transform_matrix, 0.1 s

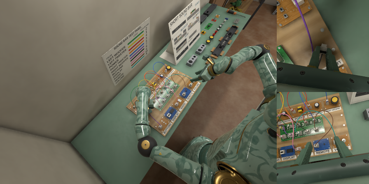R 506 -164 192, 51 9 -86, 18 -98 0, 60. L 579 202 28, -25 15 -96, 54 84 -1, 17. Base. Camera 357 392 869, 40 -28 -87, -66 -75 -6
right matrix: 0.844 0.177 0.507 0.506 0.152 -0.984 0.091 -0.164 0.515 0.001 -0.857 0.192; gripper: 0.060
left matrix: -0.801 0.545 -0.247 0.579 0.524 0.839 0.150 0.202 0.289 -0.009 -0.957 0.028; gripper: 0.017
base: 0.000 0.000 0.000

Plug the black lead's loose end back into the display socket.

right matrix: 0.844 0.176 0.507 0.506 0.151 -0.984 0.090 -0.164 0.515 0.001 -0.857 0.197
left matrix: -0.802 0.545 -0.244 0.580 0.524 0.839 0.148 0.202 0.285 -0.009 -0.958 0.034; gripper: 0.000
